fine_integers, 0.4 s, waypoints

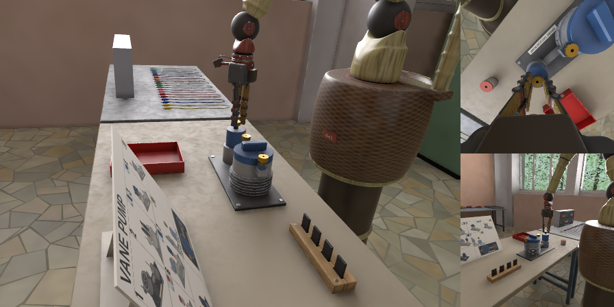R 485 -154 162, 1 0 -100, 85 53 1, 24. Base. Camera 1084 655 515, -53 -73 -43, -83 56 7
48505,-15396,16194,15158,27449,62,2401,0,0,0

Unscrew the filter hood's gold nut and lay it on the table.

48414,-15387,16135,8897,30069,17,3418,3,-23,0
